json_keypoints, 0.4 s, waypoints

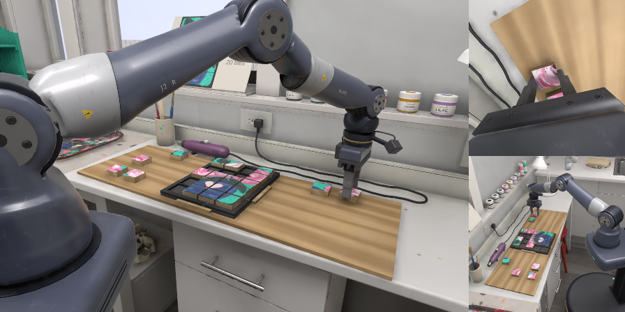R 411 -558 38, 0 0 -100, -81 58 -1, 44. Base. Camera -275 -266 381, 94 0 -35, 0 -100 1
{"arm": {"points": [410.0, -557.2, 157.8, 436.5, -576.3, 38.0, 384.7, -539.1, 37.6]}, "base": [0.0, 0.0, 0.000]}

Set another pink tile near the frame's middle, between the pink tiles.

{"arm": {"points": [428.4, -509.2, 187.9, 454.5, -518.9, 68.0, 404.0, -500.0, 67.7]}}
